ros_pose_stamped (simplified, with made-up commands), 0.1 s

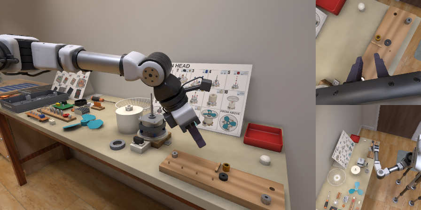R 719 -184 900, 33 -38 -86, -77 -64 -1, 28. Base. Camera 314 -320 1140, 79 52 -32, 54 -84 -3
pose: {position: {x: 0.7187, y: -0.1845, z: 0.9003}, orientation: {x: 0.873, y: -0.412, z: 0.237, w: 0.107}}
gripper: {position: 0.0283}
base: {forward: 0.0000, left: 0.0000, turn_left: 0.000}

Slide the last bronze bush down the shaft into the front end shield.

pose: {position: {x: 0.7177, y: -0.2148, z: 0.8891}, orientation: {x: 0.843, y: -0.471, z: 0.230, w: 0.126}}
gripper: {position: 0.0237}
base: {forward: 0.0001, left: -0.0001, turn_left: 0.000}
